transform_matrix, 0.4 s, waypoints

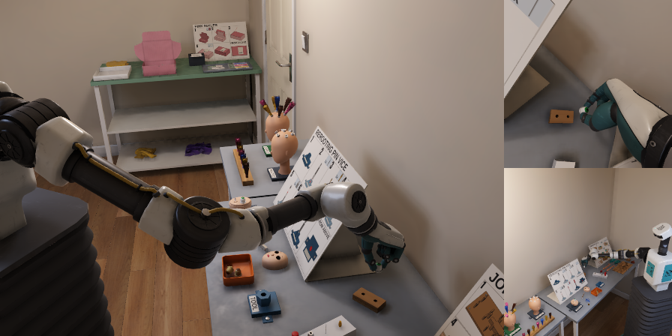R 394 -723 123, 0 0 -100, 71 -70 0, 2, tips 15 35 124, 16 60 125, 7 44 63, -10 42 56, -22 41 51. Base. Camera -492 -878 778, 80 42 -42, 45 -89 -4
matrix: 0.700 0.714 0.002 0.394 0.714 -0.700 0.003 -0.723 0.003 -0.001 -1.000 0.123; gripper: 0.002; thumb: 0.015 0.035 0.124; index: 0.016 0.060 0.125; middle: 0.007 0.044 0.063; ring: -0.010 0.042 0.056; little: -0.022 0.041 0.051
base: 0.000 0.000 0.000

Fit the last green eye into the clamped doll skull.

matrix: 0.703 0.712 0.002 0.394 0.712 -0.703 0.005 -0.707 0.005 -0.003 -1.000 0.122; gripper: 0.000; thumb: 0.017 0.048 0.119; index: 0.018 0.048 0.121; middle: 0.007 0.045 0.063; ring: -0.011 0.043 0.055; little: -0.022 0.042 0.051
